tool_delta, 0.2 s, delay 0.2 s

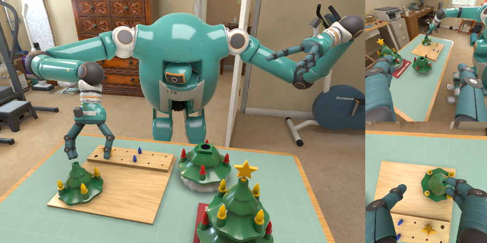R -266 417 566, 0 86 -50, -100 1 2, 81, tips 0 -50 146, 12 48 147, -12 48 147. L 313 188 729, -88 40 -26, -27 4 96, 126, tips 0 75 145, 12 -74 147, -12 -74 147. Base. Camera 553, 0 48 88, 100 -1 0

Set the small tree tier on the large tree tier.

R507542506495500509501t500500500i500500500m500500500 L500500500
